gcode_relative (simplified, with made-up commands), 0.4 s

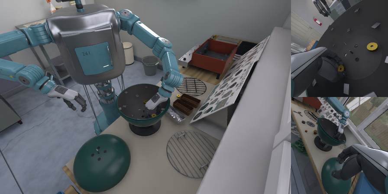R 479 -139 1003, 6 8 -99, 54 84 10, 33, tips 15 23 124, 23 71 125, 7 71 125. L 584 198 902, 5 3 -100, -10 99 3, 21, tips 16 -29 124, 24 -64 125, 6 -66 124. Base. Camera 1033 8 1492, -69 23 -68, 37 93 -5

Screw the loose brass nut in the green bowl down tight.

T1 G91 G1 X0.0 Y0.0 Z0.0 A0.0 B0.0 C0.0 S32.8
T2 G91 G1 X-2.1 Y1.4 Z5.5 A-1.9 B-0.5 C35.5 S25.9
T2 M100 (thumb) -0.6 2.1 0.3
T2 M100 (index) 0.0 -2.2 -0.1
T2 M100 (middle) 0.0 -1.0 0.1
